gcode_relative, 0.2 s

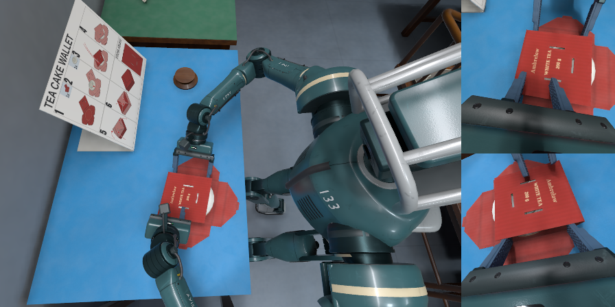R 425 -86 16, 12 71 -69, 99 -16 0, 102. L 470 38 46, 4 -65 -75, -98 13 -17, 44. Base. Camera 346 161 798, -6 -39 -92, -100 -1 7

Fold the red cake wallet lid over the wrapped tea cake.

T1 G91 G1 X0.0 Y0.0 Z0.0 A0.0 B0.0 C0.0 S102.6
T2 G91 G1 X7.6 Y-1.1 Z0.5 A0.2 B2.3 C0.0 S61.4
